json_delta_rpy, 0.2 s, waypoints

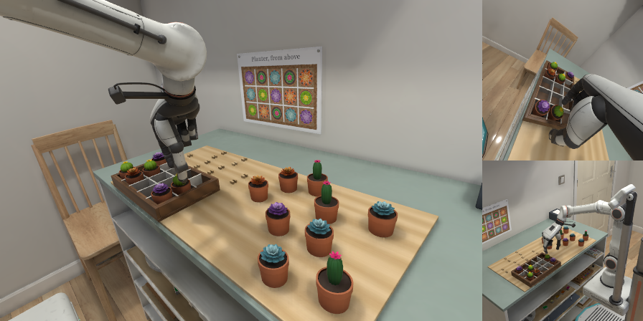R 477 164 122, 1 0 -100, 26 97 0, 48, tips 21 19 177, 21 114 178, 9 62 104, -14 59 88, -31 58 80. Base. Camera 201 -396 375, 61 70 -39, 72 -68 -10

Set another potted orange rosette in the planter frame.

{"arm": {"position": {"x": 39.6, "y": -33.1, "z": 11.4}, "rotation": {"roll": -0.2, "pitch": 0.3, "yaw": 0.0}, "thumb": {"thumb_x": -0.2, "thumb_y": 0.4, "thumb_z": 0.1}, "index": {"index_x": 0.0, "index_y": 0.1, "index_z": 0.0}, "middle": {"middle_x": 0.0, "middle_y": 0.1, "middle_z": 0.6}, "ring": {"ring_x": 0.0, "ring_y": 0.0, "ring_z": 3.0}, "little": {"little_x": 0.1, "little_y": -0.2, "little_z": 1.4}}, "base": {"forward": 0.0, "left": -0.1, "turn_left": 0.0}}
